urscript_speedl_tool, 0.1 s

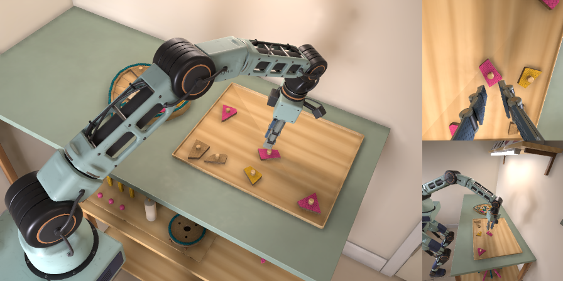R 202 892 793, -17 98 3, -22 -1 -98, 27. Base. Camera 974, 3 75 66, 100 -4 0

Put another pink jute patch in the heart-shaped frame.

speedl(in_tool([0.018, -0.002, 0.040, 0.00, 0.00, 0.00]), a=5)
rq_move(206)
set_base([0.000, 0.000, 0.00])
